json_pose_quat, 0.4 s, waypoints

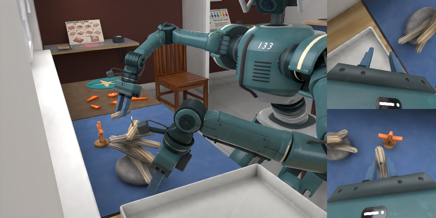R 529 -253 126, 40 16 -91, 39 -92 1, 25. L 553 205 111, 31 -30 -90, -70 -71 0, 44. Base. Camera 743 766 538, -33 -87 -37, -93 38 -5
{"right": {"position": [0.529, -0.253, 0.126], "rotation": [0.038, -0.956, -0.196, -0.214], "gripper": 0.025}, "left": {"position": [0.553, 0.205, 0.111], "rotation": [0.081, 0.903, -0.370, 0.203], "gripper": 0.044}, "base": [0.000, 0.000, 0.000]}

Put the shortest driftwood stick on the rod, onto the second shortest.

{"right": {"position": [0.523, -0.150, 0.201], "rotation": [0.085, -0.890, -0.401, -0.199], "gripper": 0.012}}
